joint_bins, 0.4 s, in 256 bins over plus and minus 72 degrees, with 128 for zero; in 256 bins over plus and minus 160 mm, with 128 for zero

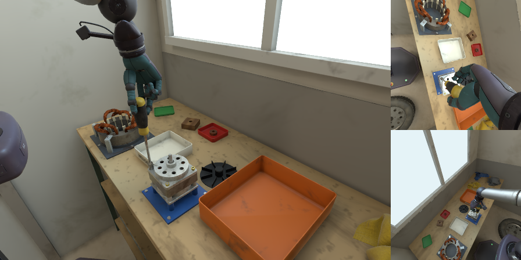R joints 38 16 17 107 2 50 -67, 417 -158 1124, -32 -36 -88, 67 57 -47, 45, tips 15 17 124, 24 76 125, 6 77 125, -10 41 66, -21 39 59. Torso joints 800. Base. Camera 221 -652 1360, 51 69 -51, 78 -62 -5

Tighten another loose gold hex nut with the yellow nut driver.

139 129 142 128 124 142 48 117 128 128 128 128 128 128 128 128 128 128 128 128 128 128 128 128 128 128 128
